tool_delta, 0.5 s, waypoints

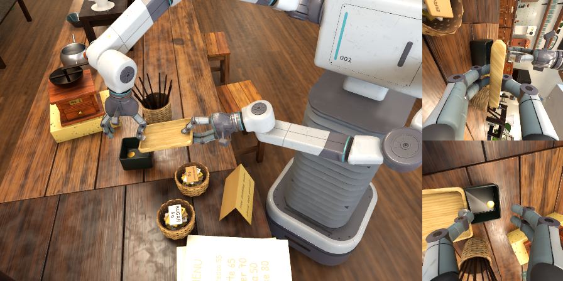R -293 661 669, -17 99 0, -99 -17 -1, 66, tips 0 -42 146, 12 40 147, -12 40 147. L -100 673 675, -96 26 0, -26 -96 0, 0, tips 0 9 145, 12 -8 146, -12 -8 146. Camera 1592, -3 72 69, 100 4 0

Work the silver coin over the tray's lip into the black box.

R500508482500500500501t500500500i500500500m500500500 L500501499499500500499t500481490i500520489m500521489
